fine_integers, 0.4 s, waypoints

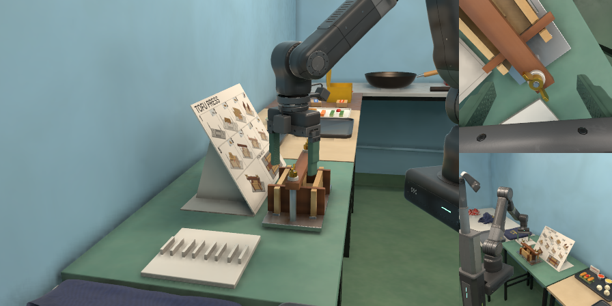R 515 1 145, -1 -1 -100, -50 87 -1, 96. Base. Camera 826 928 438, -18 -95 -26, -98 19 -3
51515,121,14535,8034,-30260,143,9630,0,0,0

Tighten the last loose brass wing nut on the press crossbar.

50304,156,19965,8013,-30265,140,11000,-1,-4,1
